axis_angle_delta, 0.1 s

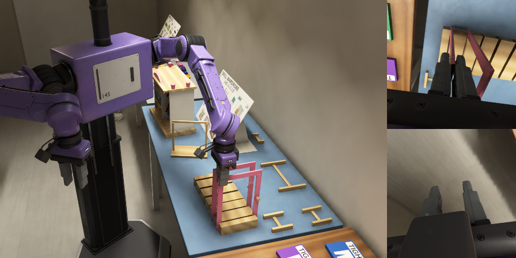R 438 -370 345, 0 0 -100, 87 50 0, 34. L 611 39 221, 0 0 -100, -89 46 0, 10. Base. Camera 1235 -731 962, -61 62 -49, 71 70 1

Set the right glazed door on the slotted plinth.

right position: 0.0 0.0 0.0
left position: 0.0 0.0 0.0; gripper: 0.0
base: 0.0 0.0 0.0
